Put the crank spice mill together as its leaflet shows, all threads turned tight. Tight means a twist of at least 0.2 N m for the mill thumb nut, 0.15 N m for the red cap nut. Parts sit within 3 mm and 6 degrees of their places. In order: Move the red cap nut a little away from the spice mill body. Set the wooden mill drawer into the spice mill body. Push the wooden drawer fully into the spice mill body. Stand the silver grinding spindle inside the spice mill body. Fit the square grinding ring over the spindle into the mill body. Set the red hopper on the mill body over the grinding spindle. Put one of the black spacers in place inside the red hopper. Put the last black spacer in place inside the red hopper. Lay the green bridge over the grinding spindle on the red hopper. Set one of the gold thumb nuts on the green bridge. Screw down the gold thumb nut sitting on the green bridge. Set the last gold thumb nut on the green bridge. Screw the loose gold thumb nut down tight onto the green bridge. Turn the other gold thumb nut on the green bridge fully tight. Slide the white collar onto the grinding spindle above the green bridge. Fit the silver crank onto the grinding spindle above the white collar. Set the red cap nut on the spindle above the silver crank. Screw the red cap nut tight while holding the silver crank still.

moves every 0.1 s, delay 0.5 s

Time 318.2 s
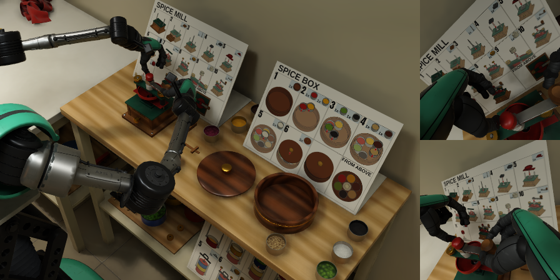C546 R470762555434547558566500575011t516529624i516564624m507545563r490543556l478542551e469726427 L458761578500600500434500425038t513478624i524425625m507425625r490460566l478461560e357720551

L505500494t506504500
L504500494t506506501
L504501493t505508501
L502501493t504510501
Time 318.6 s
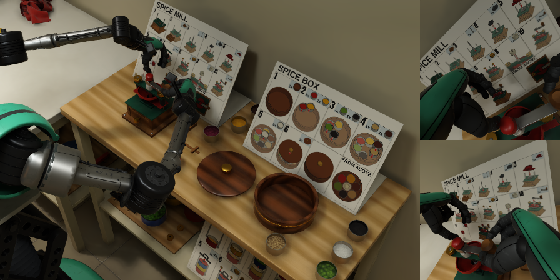C546 R470762555434547558566500575011t516529624i516564624m507545563r490543556l478542551e469726427 L459760579500600500434500425038t514478624i524425625m507425625r490460566l478461560e359719550

L502501492t503511501
L501501492t501512501
L500502492t499513501e499499501
L498502494t497513501
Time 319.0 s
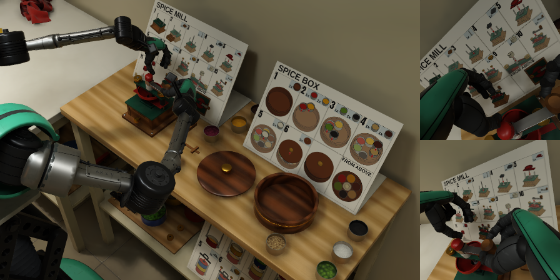C546 R470762555434547558566500575011t516529624i516564624m507545563r490543556l478542551e469726427 L461760578500600501434500425036t517476624i524425625m507425625r490460566l478461560e360719549

L497502495t495513500
L496502495t494513500
L495501495t492511500
L494501497t491508500
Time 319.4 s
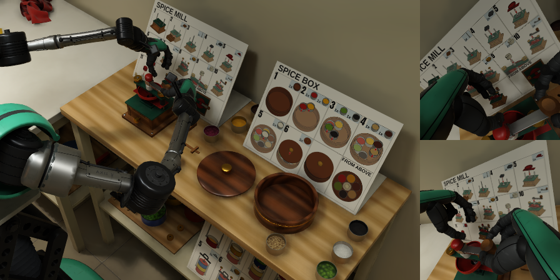C546 R470762555434547558566500575011t516529624i516564624m507545563r490543556l478542551e469726427 L462760576500600500434500425038t521478624i524425625m507425625r490460566l478461560e361719548

L495501497t491504500
L495501498t492501500
L495501499t492499500
L495500499t495496500
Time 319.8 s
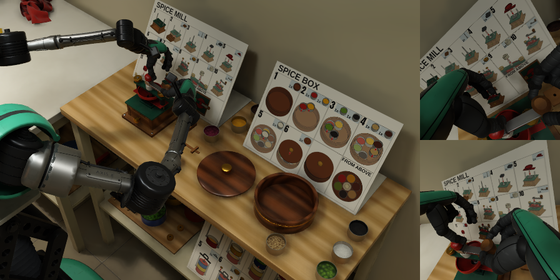C546 R470762555434547558566500575011t516529624i516564625m507545563r490543556l478542551e469726427 L462760573500600500434500425045t521485624i524425625m507425625r490460566l478461560e360719549

L495500499t496493499
L495500500t498492499
L495500501t498492499
L495499502t498493499
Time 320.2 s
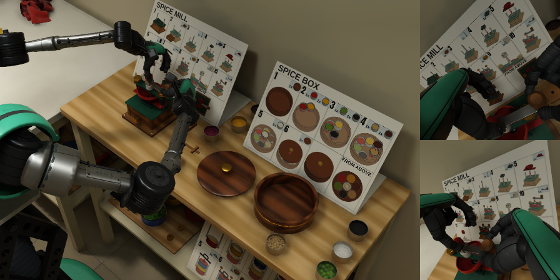C546 R470762555434547558566500575011t516529624i516564625m507545563r490543556l478542551e469726427 L461760572500600500435500424051t515491625i524425625m507425625r490460566l478461560e359720549

L495499503t498492499
L495499504t499492499
Lt499492499
Lt499491500
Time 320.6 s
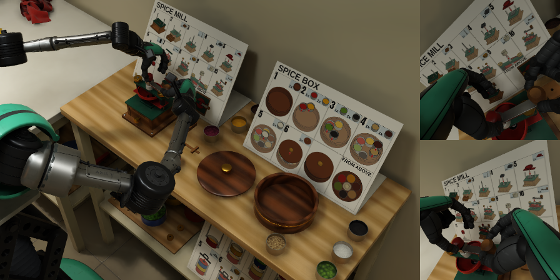C546 R470762555434547558566500575011t516529624i516564625m507545563r490543556l478542551e469726427 L459761572500600500434500425047t513487624i524425625m507425625r490460566l478461560e357721550

Lt499491500
hold
L500500502t500490499
L499500502
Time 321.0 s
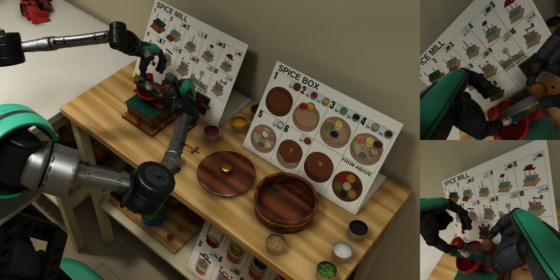C546 R470762555434547558566500575011t516529624i516564625m507545563r490543556l478542551e469726427 L457761572500600500434500425045t513485624i524425625m507425625r490460566l478461560e356721551

L498500503
L497499504t500490498
L497499505
L498499506t499490498
L499499506
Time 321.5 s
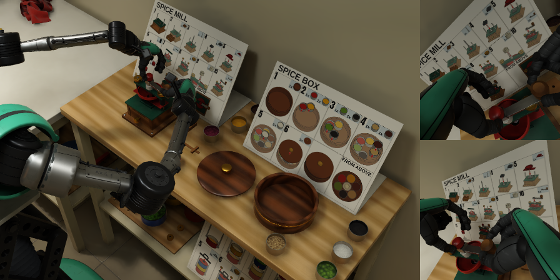C546 R470762555434547558566500575011t516529624i516564625m507545563r490543556l478542551e469726427 L457760572500600500434500425044t514484625i524425625m507425625r490460566l478461560e355721551

L500499506
R501500500 L501499505
L502499505t502493499
L502500504t503495500
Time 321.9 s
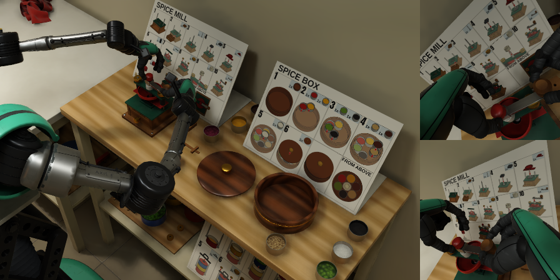C546 R470762555434547558566500575011t516529624i516564625m507545563r490543556l478542551e469726427 L455761573500600500434500425042t515482624i524425625m507425625r490460566l478461560e354721551

L503500503t504496500
L503500502t504499500
L504499502t504501500
L504499502t504502501
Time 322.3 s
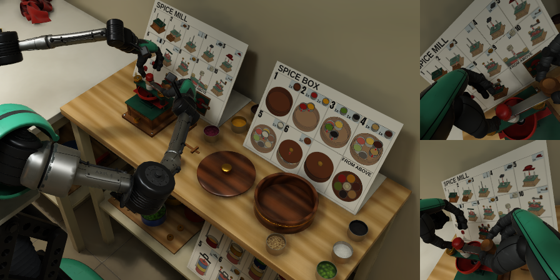C546 R470762555434547558566500575011t516529624i516564625m507545563r490543556l478542551e469726427 L455760576500600500434500425038t512478623i524425625m507425625r490460566l478461560e354721552

L505499502t505501501
L505499502t505501501
L506500501t506499500
L506500500t506499500
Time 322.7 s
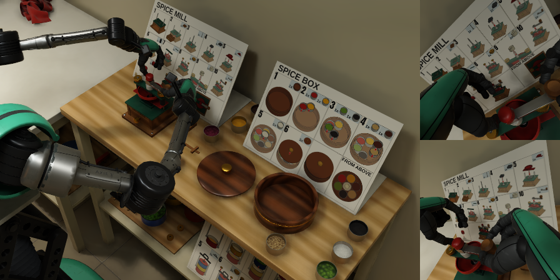C546 R470762555434547558566500575011t516529624i516564625m507545563r490543556l478542551e469726427 L456761577500600500434500425036t513476624i524425625m507425625r490460566l478461560e355721552

L506500498t507498500
L506500497
L507500496t508498500
L507500495
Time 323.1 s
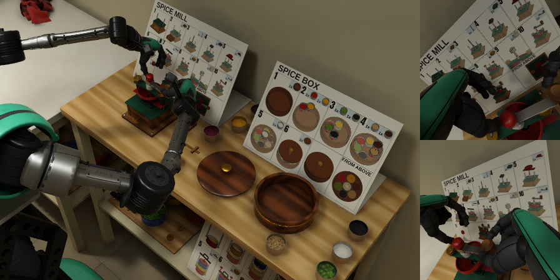C546 R470762555434547558566500575011t516529624i516564625m507545563r490543556l478542551e469726427 L457760578500600500434500425042t513482625i524425625m507425625r490460566l478461560e356720551

L507500494t509500500
L505500493
L504500493t507506500
L503501493t505508501
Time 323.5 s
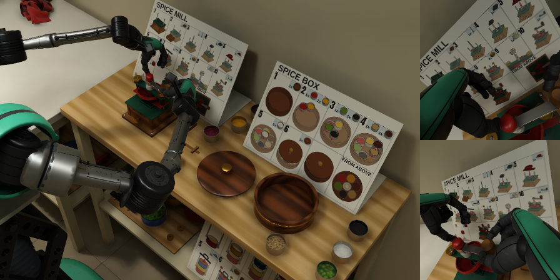C546 R470762555434547558566500575010t516529624i516564624m507545563r490543556l478542551e469726427 L459760579500600500434500425040t512480624i524425625m507425625r490460566l478461560e358719550

L502501494t503510501
Rt502511497i501491498 L500501494t500511501
L500501494t498512501
L499501494t496513501
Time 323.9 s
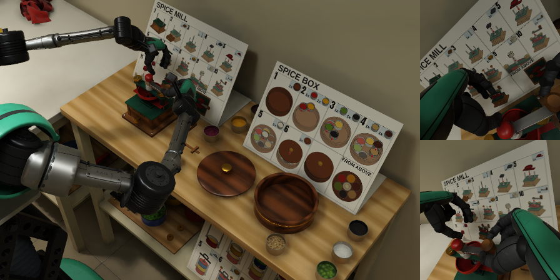C546 R471762555434547558566500575011t516529624i516564625m507545563r490543556l478542551e469726427 L461760577500600500434500425034t518474623i524425625m507425625r490460566l478461560e359719550

L498501494t495514501
L496501494t493513501
L495501495t492513501
L495501496t491510501
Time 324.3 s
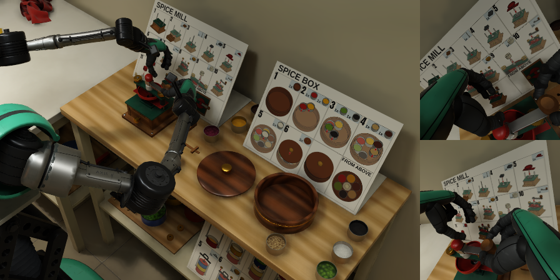C546 R471762555434547558566500575011t516529624i516564625m507545563r490543556l478542551e469726427 L462760576500600501434500425036t522476623i524425625m507425625r490460566l478461560e360719549

L495501497t491506500
L495501498t492502500
Rt500512497i501489497 L495500498t494498499
L495500499t496496499
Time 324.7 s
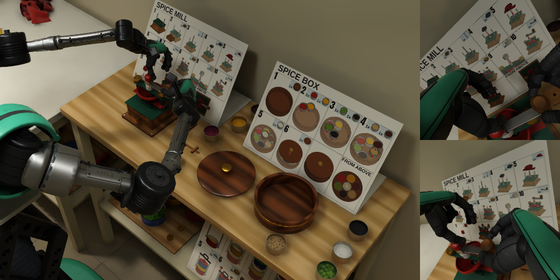C546 R470762555434547558566500575011t517529624i516565625m507545563r490543556l478542551e469726427 L462760573500600500434501425045t520485625i524425625m507425625r490460566l478461560e360720549

L495500499t497494499
L496500499t499493500
L496500500t500492500
L496499501t500493500
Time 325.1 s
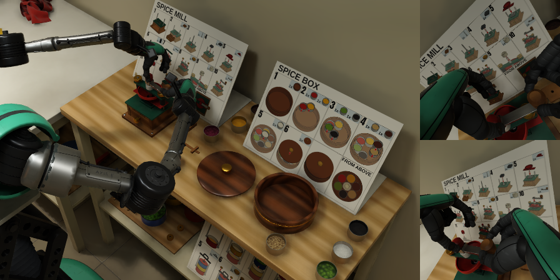C546 R470762555434547558566500575010t517529624i516565625m507545563r490543556l478542551e469726427 L460760572500600500434500424051t514491625i524425625m507425625r490460566l478461560e359720549

L495499502t501493500
L496500503t500493499
L496500503
Lt499493499
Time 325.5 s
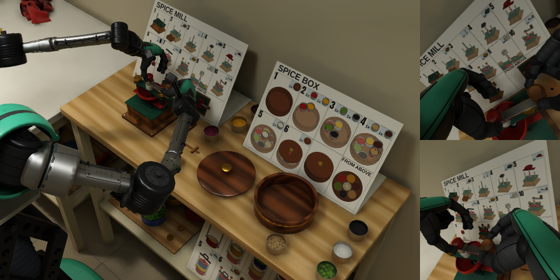C546 R470762555434547558566500575010t517529624i515565625m507545563r490543556l478542551e469726427 L458760571500600501434500425046t512486625i524425625m507425625r490460566l478461560e357721550

Rt499511497
hold
Lt499493499
hold
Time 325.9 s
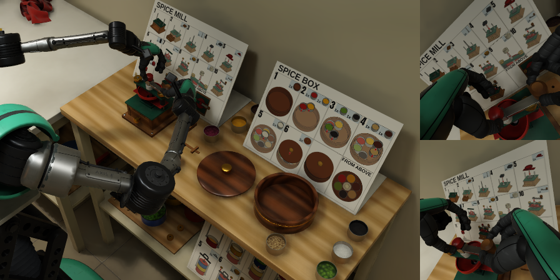C546 R470762555434547558566500575010t517529624i515565625m507545563r490543556l478542551e469726427 L457760572500600500434500425044t515484625i524425625m507425625r490460566l478461560e355722551

L500500502
L499500504t498493499
L498500505
L498499506t498492499
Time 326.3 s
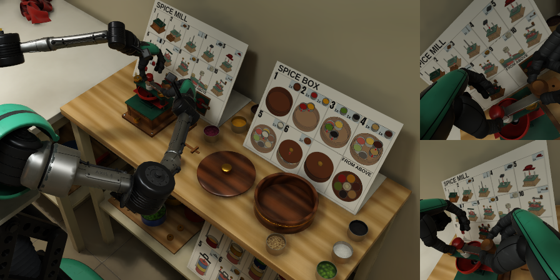C546 R470762555434547558566500575010t516529624i515565625m507545563r490543556l478542551e469726427 L456760572500600500434500425043t515483624i524425625m507425625r490460566l478461560e355722551

L499499506
L500499506
L501500505
L501500505t502493499
L502499504
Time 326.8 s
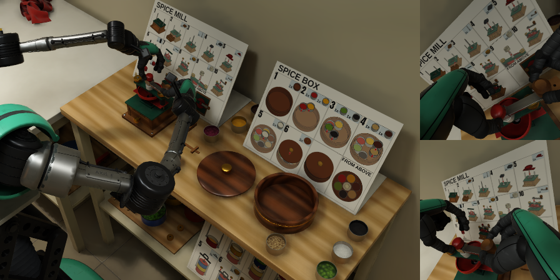C546 R470762555434547558566500575010t516529624i515565625m507545563r490543556l478542551e469726427 L456760573500600500434500425043t514483624i524425625m507425625r490460566l478461560e354722551

L502499504t504496500
L503499503
L503500502t504499500
L504500502t504500500
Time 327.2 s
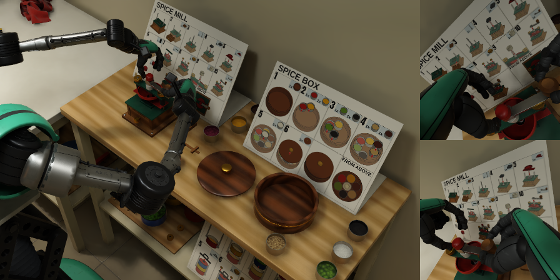C546 R471762555434547558566500575010t516529624i515565625m507545563r490543556l478542551e469726427 L455761575500600501434500425039t512479624i524425625m507425625r490460566l478461560e354721551

L504500502
L505499502t505499500
L506499501
L506499500t505499500
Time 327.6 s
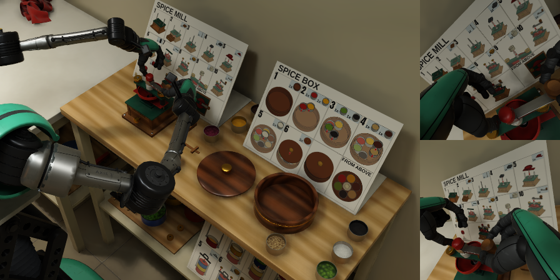C546 R471762555434547558566500575010t516530624i515565625m507545563r490543556l478542551e469726427 L456760577500600500434500425038t513478624i524425625m507425625r490460566l478461560e355721551

L506500499t506499501
L506500498
L506500497t507500501e505496499
L506500496t508500500
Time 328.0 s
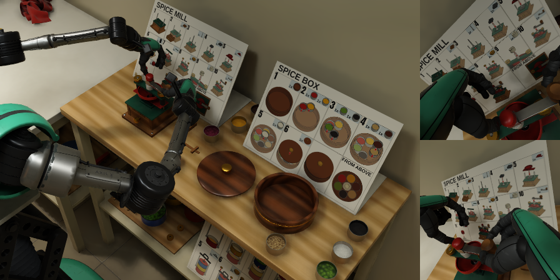C546 R470762555434547558566500575010t516530624i515565625m507545563r490543556l478542551e469726427 L457760578500600500434500425040t513480624i524425625m507425625r490460566l478461560e356720551

L506500495t508502500
L506500494t508504500
L505500493t507506501
L504500493t506508501
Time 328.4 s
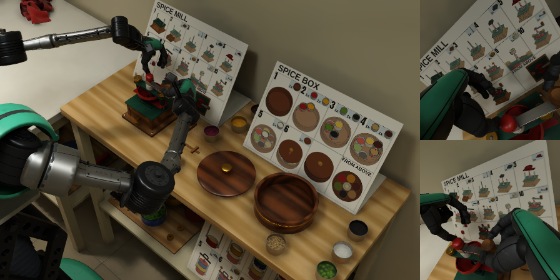C546 R470762555434547558566500575010t515530624i515565625m507545563r490543556l478542551e469726427 L459760579500600500434500425039t513479624i524425625m507425625r490460566l478461560e358719550

L502501493t504510501
L501501494t501511501
L500501494t499512501
L499501494t497512501
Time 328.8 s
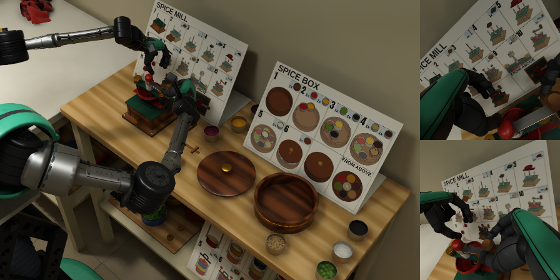C546 R471762555434547558566500575010t515530624i515565625m507545563r490543556l478542551e469726427 L461760577500600500434500425035t517475624i524425625m507425625r490460566l478461560e360719550

L498501494t496513501
L497501494t494514501
L496501495t493513500
L495501496t491511500
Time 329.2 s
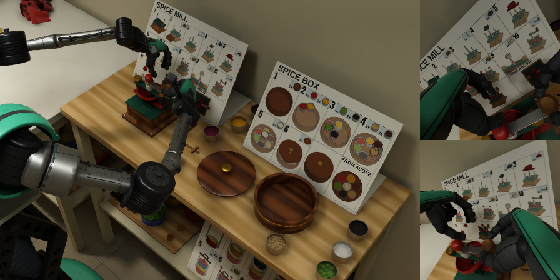C546 R471762555434547558566500575010t515529624i515565625m507545563r490543556l478542551e469726427 L462760576500600500434500425037t521477624i524425625m507425625r490460566l478461560e361719549

L495501497t491507499
L495501498t491502499
L495501499t492499499
L495500499t494496500
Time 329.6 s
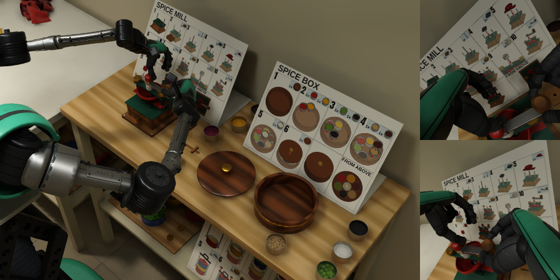C546 R470762555434547558566500575010t515529624i515565625m507545563r490543556l478542551e469726427 L462760573500600500434500425044t521484625i524425625m507425625r490460566l478461560e360719549

L495500499t497494500
L495500500t498492500
L495500500t499492500
L495499501t499492500
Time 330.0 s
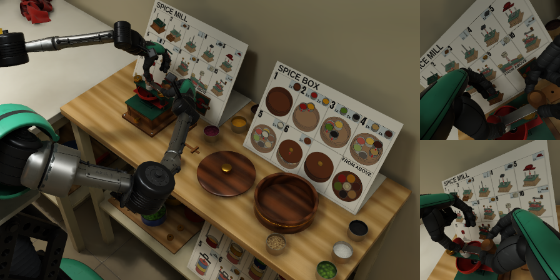C546 R470762555434547558566500575010t516529624i515565625m507545563r490543556l478542551e469726427 L460760572500600500434500424052t513492624i524425625m507425625r490460566l478461560e359720549

L495499502t499492500
L495500503t499493499
L496500504t499493499
L497500504
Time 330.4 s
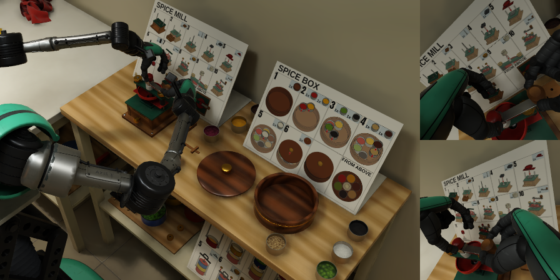C546 R470762555434547558566500575010t516529624i515565625m507545563r490543556l478542551e469726427 L459760571500600500434500425047t513487624i524425625m507425625r490460566l478461560e358721550

Lt499493499
Rt499511497i502488497
hold
Lt499492499
